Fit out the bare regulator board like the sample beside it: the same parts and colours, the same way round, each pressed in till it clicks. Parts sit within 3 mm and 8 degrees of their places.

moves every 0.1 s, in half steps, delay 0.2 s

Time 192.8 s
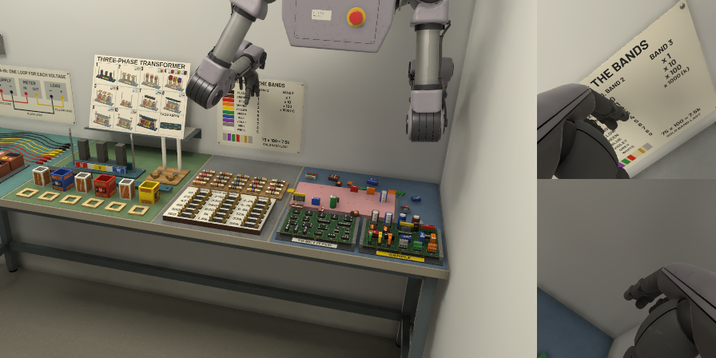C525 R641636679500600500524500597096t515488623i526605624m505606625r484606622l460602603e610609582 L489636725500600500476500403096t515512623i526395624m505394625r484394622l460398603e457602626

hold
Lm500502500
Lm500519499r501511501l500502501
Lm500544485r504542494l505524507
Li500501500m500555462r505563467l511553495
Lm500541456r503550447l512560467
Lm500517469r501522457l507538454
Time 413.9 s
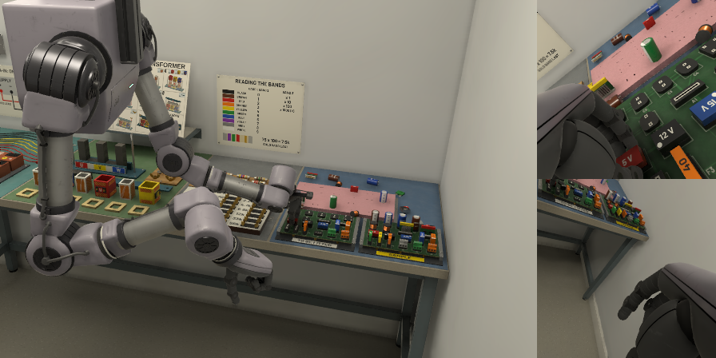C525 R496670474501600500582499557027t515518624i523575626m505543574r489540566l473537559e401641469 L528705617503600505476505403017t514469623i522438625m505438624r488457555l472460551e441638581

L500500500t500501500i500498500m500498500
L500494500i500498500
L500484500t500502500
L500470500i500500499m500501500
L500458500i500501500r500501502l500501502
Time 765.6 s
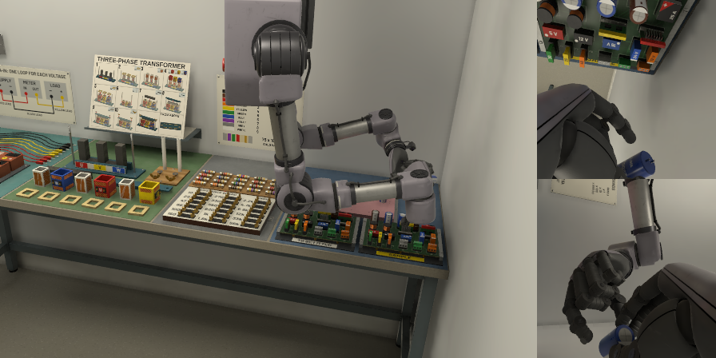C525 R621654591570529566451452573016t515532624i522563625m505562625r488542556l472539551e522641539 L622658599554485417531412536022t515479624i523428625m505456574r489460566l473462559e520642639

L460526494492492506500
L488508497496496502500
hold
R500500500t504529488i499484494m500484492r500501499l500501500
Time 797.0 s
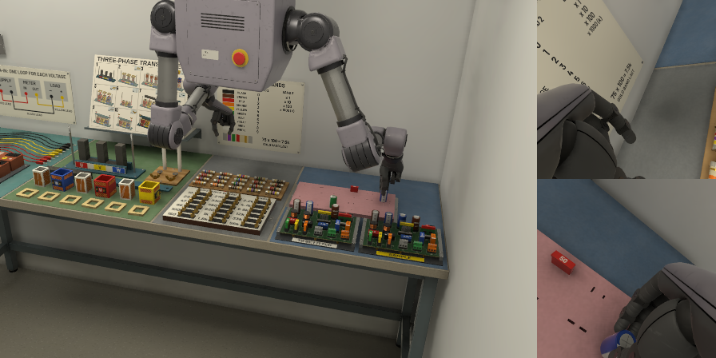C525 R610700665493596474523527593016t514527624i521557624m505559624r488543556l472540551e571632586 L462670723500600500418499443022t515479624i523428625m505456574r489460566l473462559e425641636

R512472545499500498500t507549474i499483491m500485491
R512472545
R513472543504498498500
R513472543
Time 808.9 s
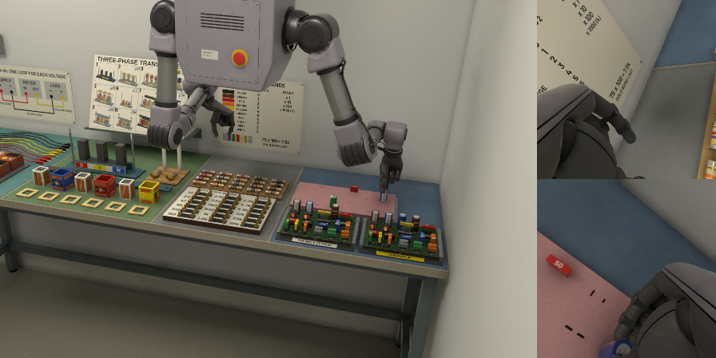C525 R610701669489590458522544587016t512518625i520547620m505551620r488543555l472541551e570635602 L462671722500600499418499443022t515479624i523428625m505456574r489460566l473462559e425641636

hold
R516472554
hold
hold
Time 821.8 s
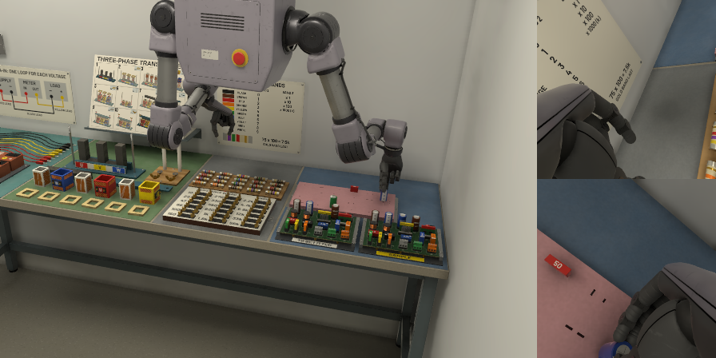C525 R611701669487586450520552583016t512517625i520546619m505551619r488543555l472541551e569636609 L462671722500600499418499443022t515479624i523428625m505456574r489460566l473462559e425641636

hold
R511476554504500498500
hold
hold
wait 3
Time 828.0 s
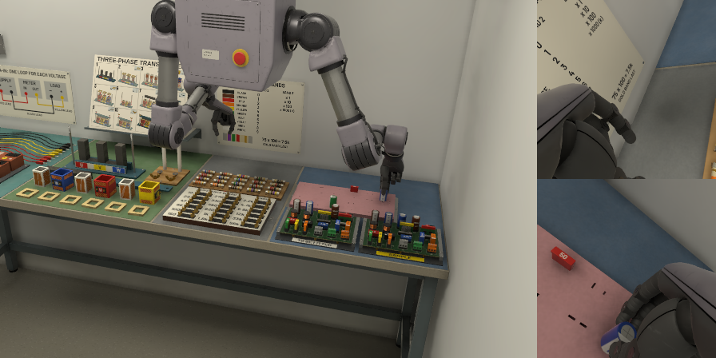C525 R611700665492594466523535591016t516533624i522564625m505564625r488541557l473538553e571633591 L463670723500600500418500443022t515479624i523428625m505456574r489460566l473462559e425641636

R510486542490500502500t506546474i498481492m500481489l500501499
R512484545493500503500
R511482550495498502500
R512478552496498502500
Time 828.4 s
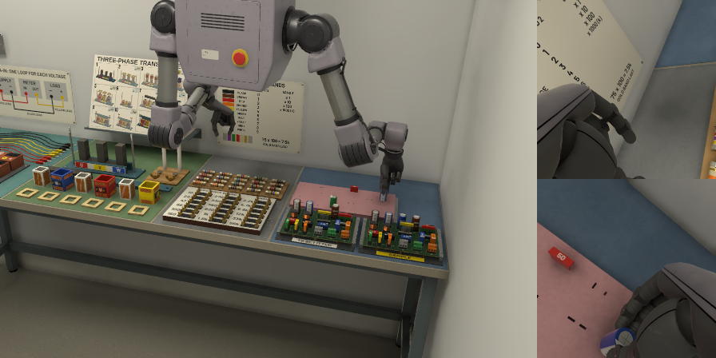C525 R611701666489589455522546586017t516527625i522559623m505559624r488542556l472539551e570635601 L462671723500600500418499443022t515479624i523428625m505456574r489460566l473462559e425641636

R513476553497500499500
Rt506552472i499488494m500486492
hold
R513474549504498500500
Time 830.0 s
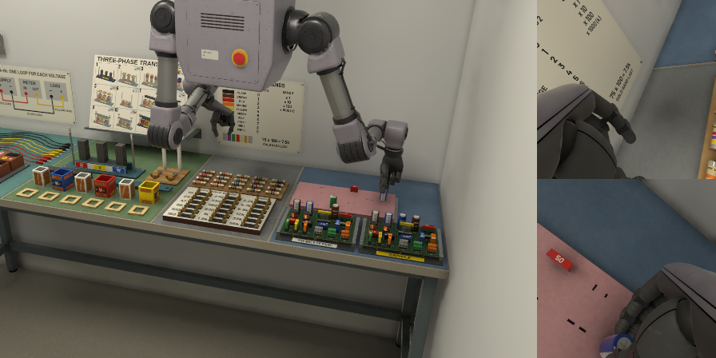C525 R611701668487585449520553582017t515522626i521553621m505555622r488542556l472540551e570636608 L462671722500600499418499443022t515479624i523428625m505456574r489460566l473462559e425641636

hold
hold
hold
R514476551
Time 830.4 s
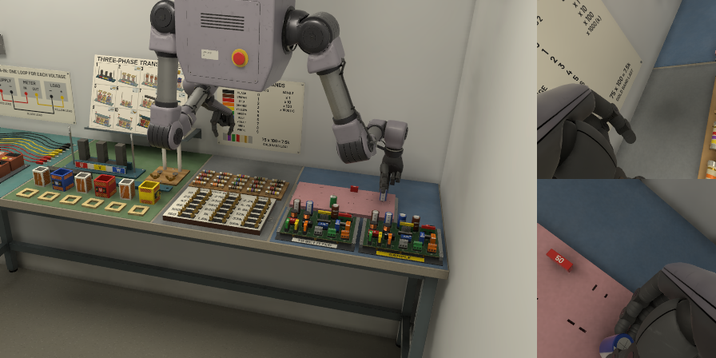C525 R611701668487585449520553582017t515522626i521553621m505555622r488542556l472540551e570636608 L462671722500600499418499443022t515479624i523428625m505456574r489460566l473462559e425641636

R514478551502500499500r500501500
hold
R513476549i499491496
R513476549
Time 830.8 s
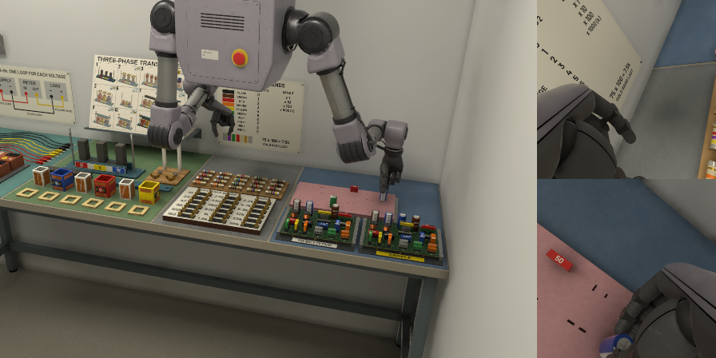C525 R611701668487585449520553582017t515522626i521553621m505555621r488542556l472540551e570636608 L462671722500600499418499443022t515479624i523428625m505456574r489460566l473462559e425641636

hold
hold
hold
hold
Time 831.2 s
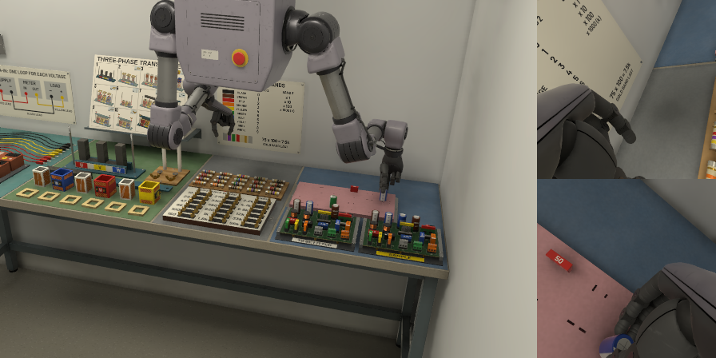C525 R611701668487584448520553582017t515522626i521553621m505555621r488543556l472540551e570636609 L462671722500600499418499443022t515479624i523428625m505456574r489460566l473462559e425641636

hold
hold
hold
hold
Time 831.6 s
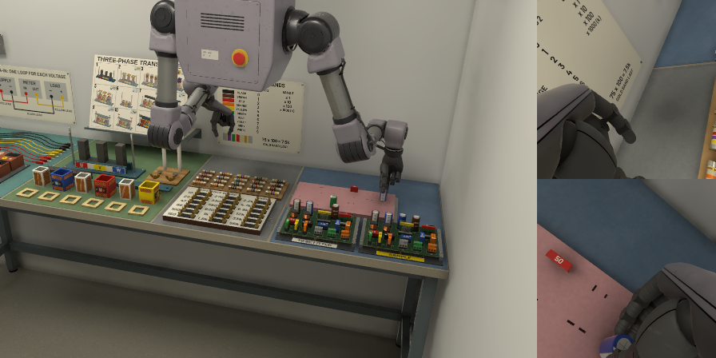C525 R611701668487585448520553582017t515522626i521553621m505555621r488543556l472540551e570636609 L462671722500600499418499443022t515479624i523428625m505456574r489460566l473462559e425641636

hold
hold
hold
hold
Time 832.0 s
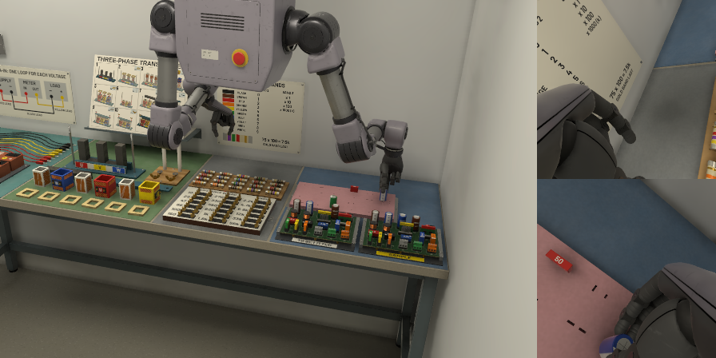C525 R611701668487585448520553582017t515522626i521553621m505555621r488543556l472540551e570636609 L462671722500600499418499443022t515479624i523428625m505456574r489460566l473462559e425641636

hold
hold
R513476549502498499500
hold
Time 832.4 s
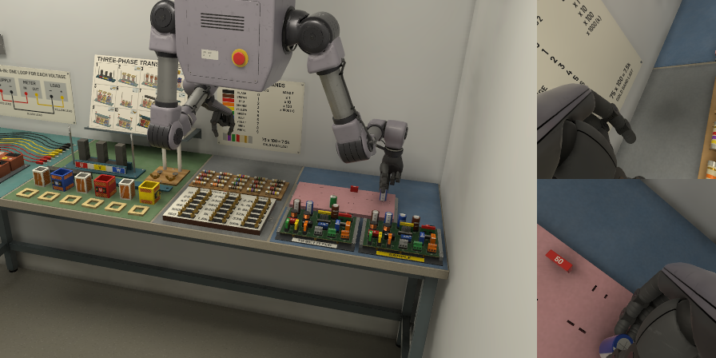C525 R611701668487584448520553582017t515522626i521553621m505555621r488543556l472540551e570636609 L462671722500600499418499443022t515479624i523428625m505456574r489460566l473462559e425641636

hold
hold
hold
hold
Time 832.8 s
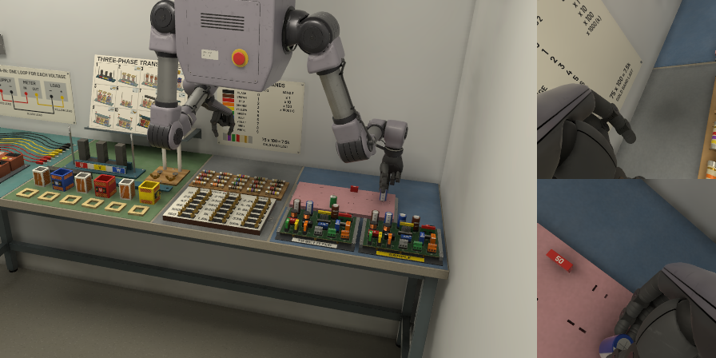C525 R611701668487584448520554582017t515522626i521553621m505555621r488543556l472540551e570636609 L462671722500600499418499443022t515479624i523428625m505456574r489460566l473462559e425641636

hold
hold
hold
R513478549502500499500
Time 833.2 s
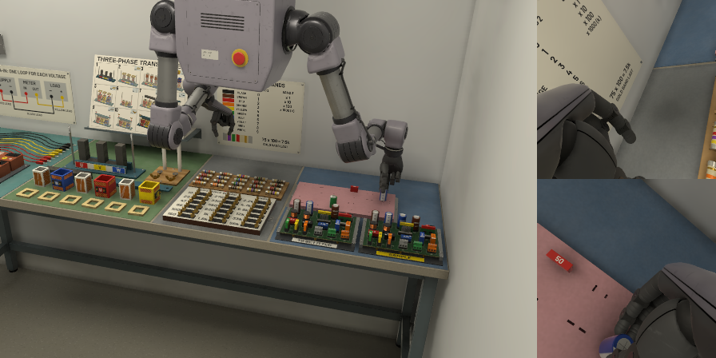C525 R611701668487584448520554582017t516522626i521553621m505555621r488543556l472540551e570636609 L462671722500600499418499443022t515479624i523428625m505456574r489460566l473462559e425641636

hold
hold
hold
hold
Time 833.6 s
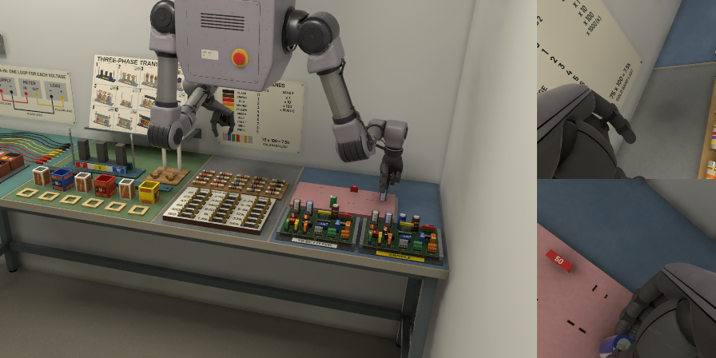C525 R611701668487584447520555581017t515522626i521553621m505555621r488543556l472540551e570636610 L462671722500600499418499443022t515479624i523428625m505456574r489460566l473462559e425641636

hold
hold
hold
hold
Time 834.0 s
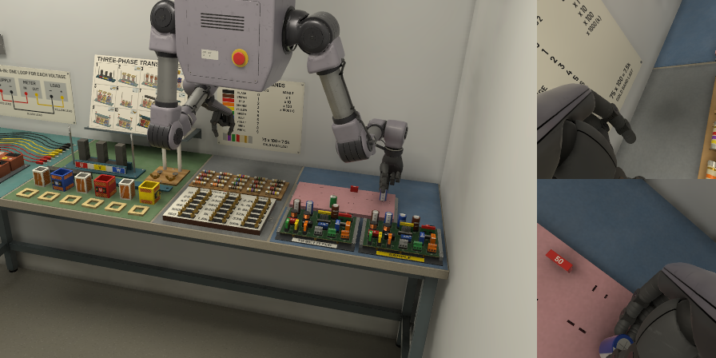C525 R611701668487584447520555581017t515522626i521553621m505555621r488543556l472540551e570636610 L462671722500600499418499443022t515479624i523428625m505456574r489460566l473462559e425641636

hold
hold
hold
hold
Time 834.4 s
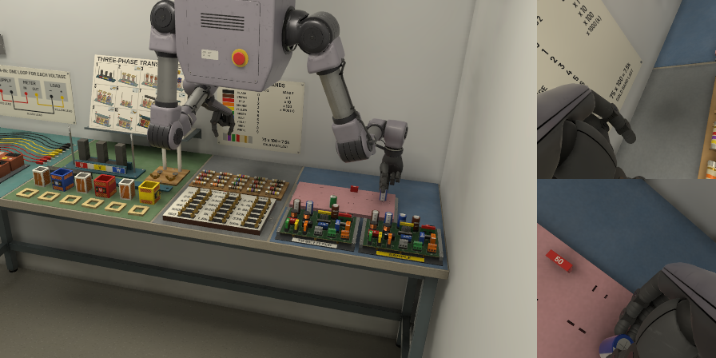C525 R611701668487584447520555581017t515522626i521553621m505555621r488543556l472540551e570636610 L462671722500600499418499443022t515479624i523428625m505456574r489460566l473462559e425641636

hold
hold
R513478549502500499500
hold
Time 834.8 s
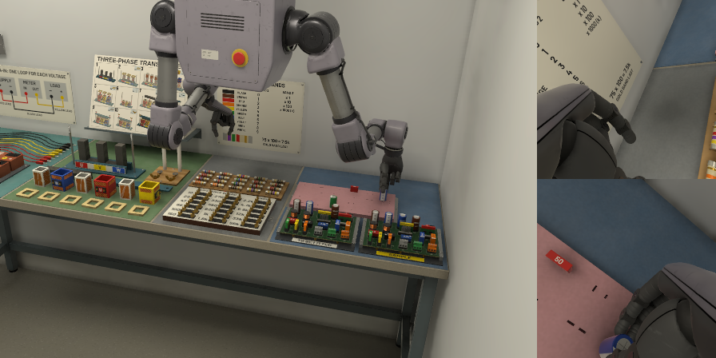C525 R611701668487584447520555581017t515522626i521553621m505555621r488543556l472540551e570636610 L462671722500600499418499443022t515479624i523428625m505456574r489460566l473462559e425641636

hold
hold
R513478549
hold
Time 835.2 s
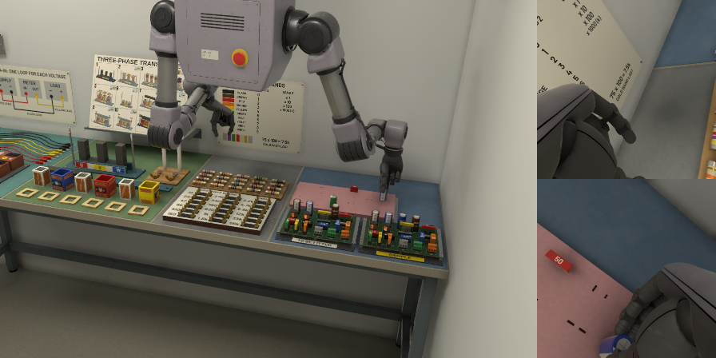C525 R611701668486583446520555581017t516522626i521553621m505554621r488543556l472540551e569636610 L462671722500600499418499443022t515479624i523428625m505456574r489460566l473462559e425641636

hold
hold
hold
hold
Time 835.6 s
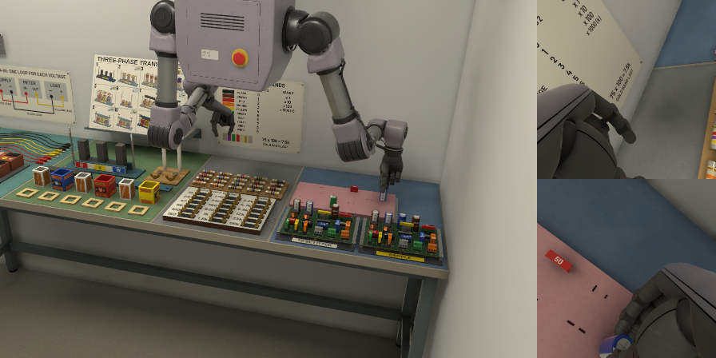C525 R611701668486583446520555581017t515522626i521552621m505554621r488543556l472540551e569636610 L462671722500600499418499443022t515479624i523428625m505456574r489460566l473462559e425641636

hold
hold
hold
hold
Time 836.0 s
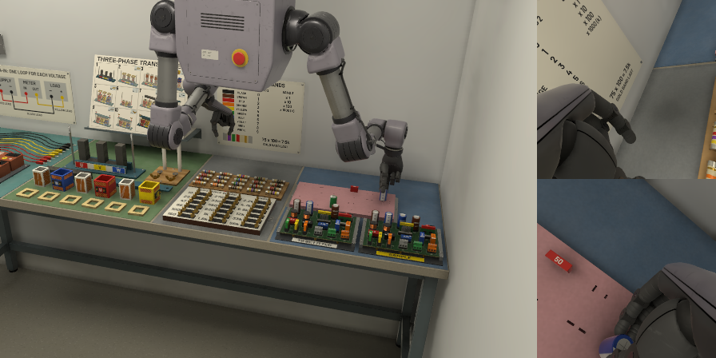C525 R611701668486583446520555581017t515522626i521552621m505554621r488543556l472540551e569636611 L462671722500600499418499443022t515479624i523428625m505456574r489460566l473462559e425641636

hold
hold
hold
R513480549502500499500
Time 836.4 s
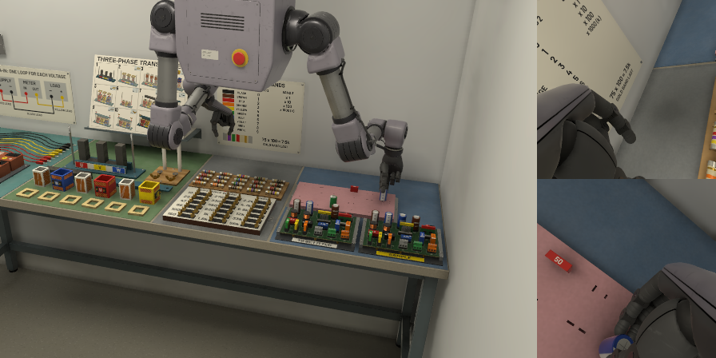C525 R611701668486583446520555581017t515522626i521552621m505554621r488543556l472540551e569636611 L462671722500600499418499443022t515479624i523428625m505456574r489460566l473462559e425641636

hold
hold
hold
hold
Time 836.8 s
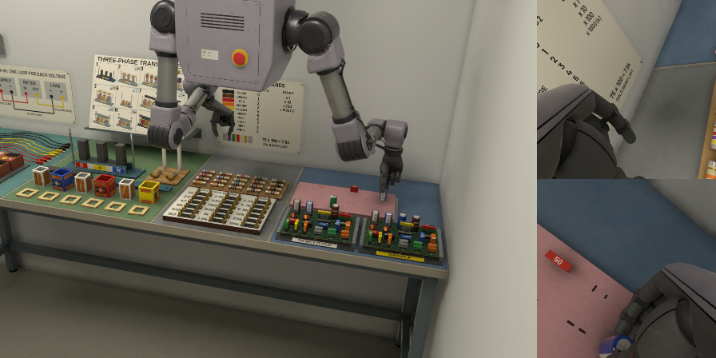C525 R611701668486583446520556580017t515521626i521552621m505554621r488543556l472540551e569636611 L462671722500600499418499443022t515479624i523428625m505456574r489460566l473462559e425641636

hold
hold
hold
hold
Rm500489494
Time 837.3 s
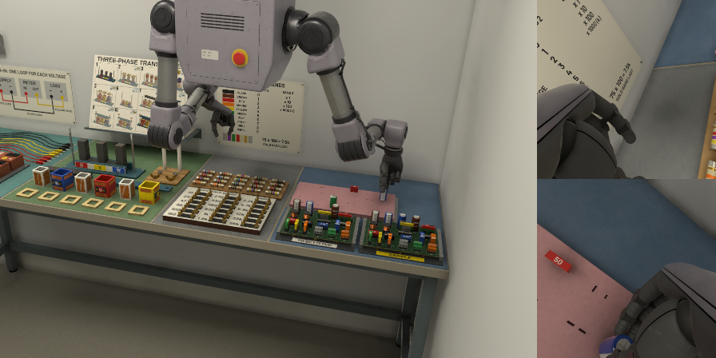C525 R611701669486583446520556580017t516521626i521552621m505554621r488543556l472540551e569636611 L462671722500600499418499443022t515479624i523428625m505456574r489460566l473462559e425641636

hold
hold
hold
hold
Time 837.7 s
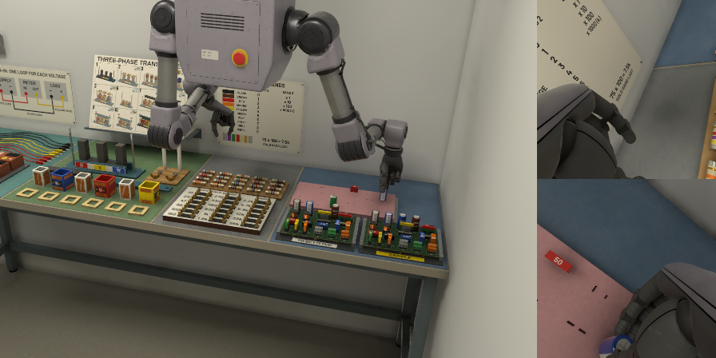C525 R611701669486583446520556580017t515521626i521552621m505554621r488543556l472540551e569636611 L462671722500600499418499443022t515479624i523428625m505456574r489460566l473462559e425641636

hold
hold
hold
R512480547502500499500
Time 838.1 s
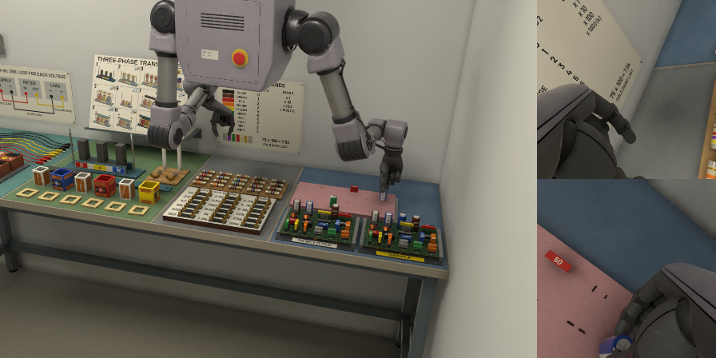C525 R611701669486583446520556580017t516521626i521552621m505554621r488543556l472540551e569636611 L462671722500600499418499443022t515479624i523428625m505456574r489460566l473462559e425641636

hold
hold
hold
hold
